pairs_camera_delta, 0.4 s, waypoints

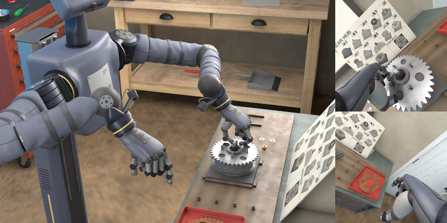R -39 159 1228, 4 88 48, 91 17 -39, 56, tips 15 -1 125, 15 95 126, 6 44 74, -10 40 65, -22 39 59. L 228 110 1622, 4 88 48, -90 -18 40, 9, tips 18 -30 107, 19 -62 107, 6 -45 63, -10 -42 56, -22 -42 51. Base. Camera 1826, -4 -88 -48

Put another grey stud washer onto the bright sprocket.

R: position x=+0 y=+0 z=+0 grip=+1 index index_x=+0 index_y=+0 index_z=+0 middle middle_x=+0 middle_y=+0 middle_z=-1 ring ring_x=+0 ring_y=+0 ring_z=+0 little little_x=+1 little_y=+0 little_z=+0 | L: position x=+1 y=-31 z=-13 rotation rx=+0.0 ry=+0.9 rz=+0.4 grip=+8 thumb thumb_x=-1 thumb_y=+6 thumb_z=+0 index index_x=-2 index_y=-7 index_z=+0 middle middle_x=+0 middle_y=+1 middle_z=+10 ring ring_x=+0 ring_y=+0 ring_z=+7 little little_x=+0 little_y=+2 little_z=+5 | base forward=+0 left=+0 turn_left=+0.0
